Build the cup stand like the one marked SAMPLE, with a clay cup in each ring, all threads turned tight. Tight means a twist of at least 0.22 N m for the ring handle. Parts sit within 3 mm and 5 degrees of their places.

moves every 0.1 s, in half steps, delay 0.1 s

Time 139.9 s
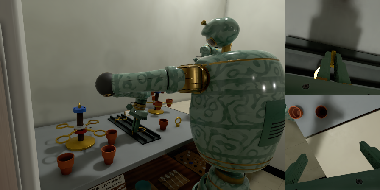C511 R617522548500600500452500588110e683488528 L490591456483598488442500581009e464518403

L479442490500502500500
L456428482500504500500
L433424474500504500500
L417426468500506500500
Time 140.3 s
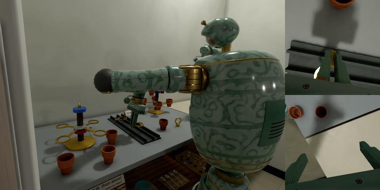C511 R617522548500600500452500588110e683488528 L484579453483598489444500583009e465512392

L412430466498506502500
L410432466498506502500
L410432466498506502500
L410430466500506502500
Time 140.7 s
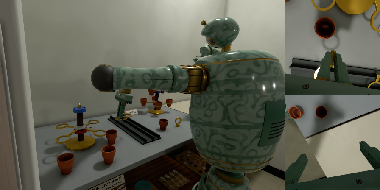C511 R617522548500600500452499588110e683488528 L468566447483598489447500585009e467509382

L412430466500506502500
L410430466498506500500
L410432466498506500500
L415440468500504502500
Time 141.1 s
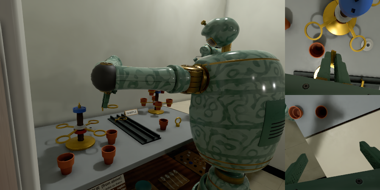C511 R617522548500600500452499588110e683488528 L447550440483598490451500587009e469507375

L419452469500504502500
L437474476
L461500488498502502500
L484514496
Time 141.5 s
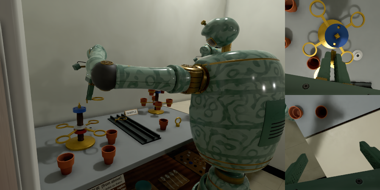C511 R617522548500600500452499588110e683488528 L433542434483598491454500589009e469507375

hold
hold
hold
hold
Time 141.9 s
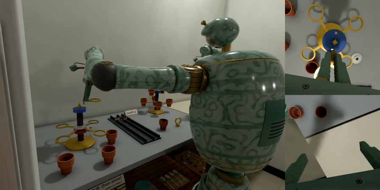C511 R617522548500600500452499588110e683488528 L431544434482598490454500589009e469507375

hold
hold
L502500500
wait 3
L500504500
L500508498
L500514498
L502516500
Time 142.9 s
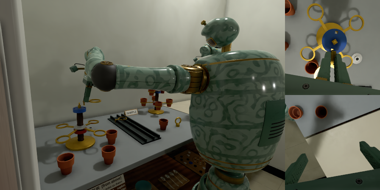C511 R617522548500600500452500588110e683488528 L431546434482598490454500589009e469507374

L502516500
L500514500
L500514498
L500514500
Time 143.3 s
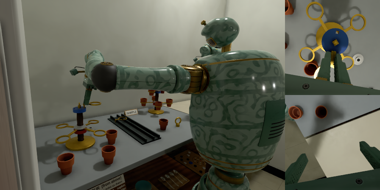C511 R617522548500600500452499588110e683488528 L431549434482598490454500589009e469508374

L500514500
L500512500
hold
hold
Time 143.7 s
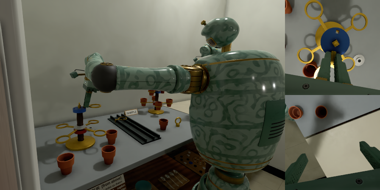C511 R617522548500600500452499588110e683488528 L431552434482598490454500589009e469508374

hold
L500502498500500500515
hold
hold
hold
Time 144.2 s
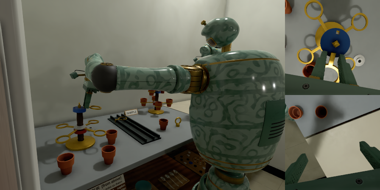C511 R617522548500600500452500588110e683488528 L431552434481598490454500589024e470508373

L502492500
L504482502
L509466509502500500500
L516450525
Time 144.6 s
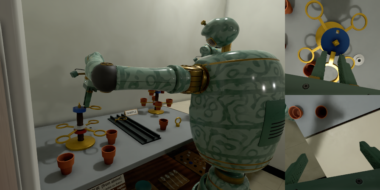C511 R617522548500600500452499588110e683488528 L432549435482598491454500589024e469508374

L527458550502498496500
L537486579503496494500e479484560
L541516597503494494506e480486570
L543532600503494494500
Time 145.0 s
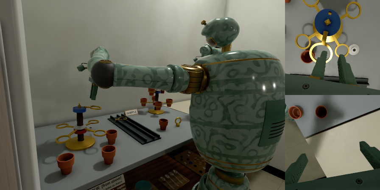C511 R617522548500600500452499588110e683488528 L437544447484598492452499588025e467506382

L543544598505494491500
L543548598505494491500
L541550597505494491500
L541552595505494491500
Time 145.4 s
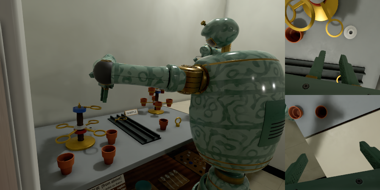C511 R617522548500600501452499588110e683488528 L446553467490599493448500585030e464505398

L541556591507494491500
L540562589507494493500
L538568585507496493500
L534576581505496493500
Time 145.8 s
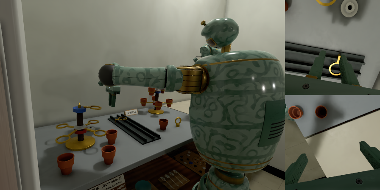C511 R617522548500600501452499588110e683488528 L454565486495600497444500583030e464509414

L528578568505494493500
L523580550506494495500
L513568531506498497500
L505548514504500498500
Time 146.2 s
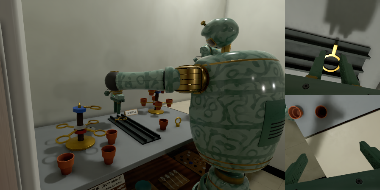C511 R617522548500600500452499588110e683488528 L460581499499600499441500581030e468517427

L502526504
L500510500
hold
hold
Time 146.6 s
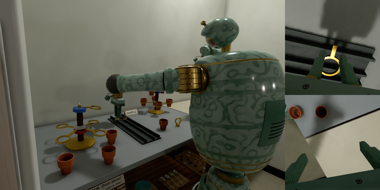C511 R617522548500600500452499588110e683488528 L460586500500600500442500581030e469521429

hold
hold
hold
L500498498
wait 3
L500506500500500500494
L498516500
L498522500e503504508
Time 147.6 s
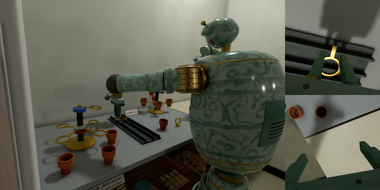C511 R617522548500600500452499588110e683488528 L460586500500600500442500581030e469521429

L498522500
L500518500
L502514500
L500506500
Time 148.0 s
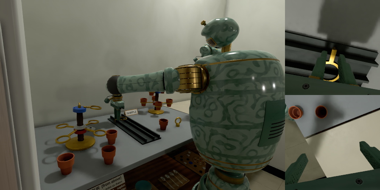C511 R617522548500600500452500588110e683488528 L459591500500600500442500581024e470522430

L500502500500500502476
hold
hold
hold
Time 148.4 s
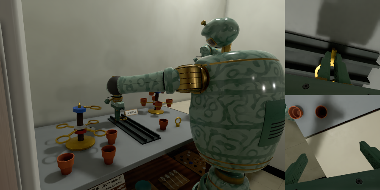C511 R617522548500600500452499588110e683488528 L459592500499600500442499581009e470523430

L500498498
L500488498
L500474498500498500500
L493452493500484500500
L482436484500468498500
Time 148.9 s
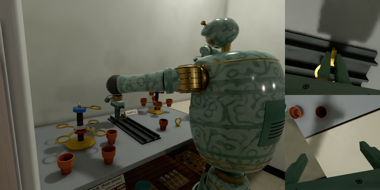C511 R617522548500600500452500588110e683488528 L459587500499600500438499579009e469520429

L469428473500452498500
L458430464500440498500
L454434458500434500500
L454440458498434500500
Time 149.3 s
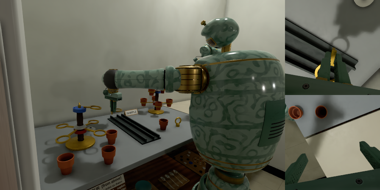C511 R617522548500600500452500588110e683488528 L452575494500600501415500553009e467514424

L456442460498434500500
L454444462500434498500
L456446462500434500500
L458448460500434500500
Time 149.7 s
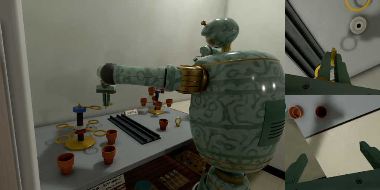C511 R617522548500600500452500588110e683488528 L442562485500600500400500502009e465507416

L460450460500434500500
L462452455500434500500e498470476
L462454453500434500500
L463456451500434500500
